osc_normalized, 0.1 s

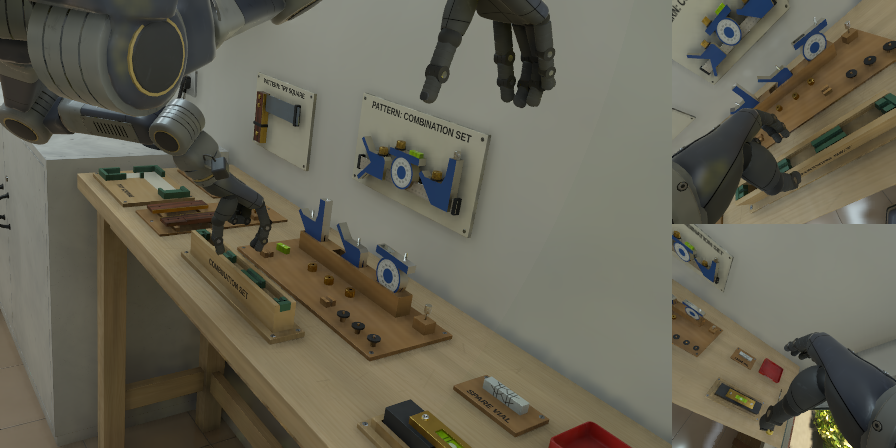R 411 -321 442, 0 0 -100, 100 0 0, 96, tips 15 -12 123, 21 106 124, 4 106 125, -13 107 122, -28 104 102. L 415 157 80, 0 0 -100, -100 0 0, 53, tips 15 -12 124, 24 -81 125, 6 -81 125, -10 -41 65, -22 -39 59. Base. Camera -96 -798 534, 56 75 -34, 82 -56 12

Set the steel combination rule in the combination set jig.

[0.000, 0.000, 0.000, 0.000, 0.000, 0.000, -1.00, 0.000, 0.000, 0.000, 0.000, 0.000, 0.000, 0.000, 0.000, 0.000, 0.000, 0.000, 0.000, 0.000, 0.000, 0.000, -0.002, 0.006, -0.007, 0.000, 0.000, 0.000, -0.11, 0.000, 0.000, 0.000, 0.000, 0.000, 0.000, 0.000, 0.000, 0.000, 0.000, 0.000, 0.000, 0.000, 0.000, 0.000, 0.000, 0.000, 0.000]
